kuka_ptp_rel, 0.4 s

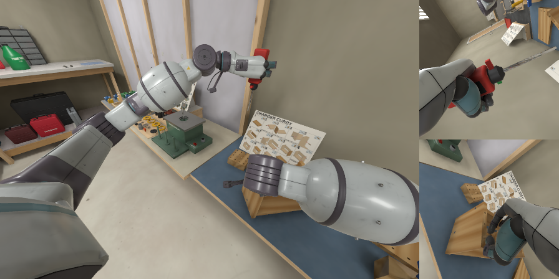R joints 104 25 -94 127 36 -99 72, 584 53 977, 17 -30 -94, 93 36 5, 0, tips 24 43 134, 28 70 135, 9 56 79. L joints 88 56 -43 105 -68 33 72, 817 175 1349, 93 -35 -10, 34 94 -11, 0, tips 13 -56 140, 27 -38 131, 8 -44 97. Torso joints 473. Base. Head 33 36. Camera 194 47 1449, 68 44 -59, 54 -84 0

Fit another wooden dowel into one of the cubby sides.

R: PTP_REL {A1 -0.52, A2 0.91, A3 1.01, A4 0.10, A5 0.80, A6 1.47, A7 0.06}
R: GRIP(2.5)
R: SET_thumb({thumb_x -0.5, thumb_y 2.0, thumb_z 0.0})
R: SET_index({index_x -1.0, index_y 0.7, index_z 0.0})
R: SET_middle({middle_x 0.0, middle_y -1.3, middle_z 11.3})
L: PTP_REL {A1 0.02, A2 -0.01, A3 -0.05, A4 0.03, A5 -0.06, A6 -0.03, A7 0.06}
